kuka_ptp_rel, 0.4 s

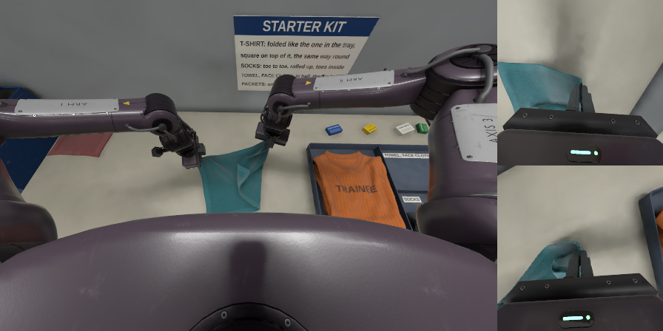R joints 94 25 -112 99 -65 -12 -1, 500 -82 155, 22 0 -97, -28 -96 -6, 3. L joints 94 50 -115 119 -65 -20 75, 431 192 155, 22 1 -98, 96 15 22, 3. Torso joints 846. Base. Head 0 63. Camera 120 1 716, 45 0 -89, 0 -100 0

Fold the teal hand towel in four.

R: PTP_REL {A1 3.40, A2 0.91, A3 -2.16, A4 3.18, A5 0.88, A6 0.27, A7 -7.41}
R: GRIP(0.0)
L: PTP_REL {A1 2.82, A2 0.66, A3 -1.14, A4 1.64, A5 -0.37, A6 -0.06, A7 0.24}
L: GRIP(0.0)
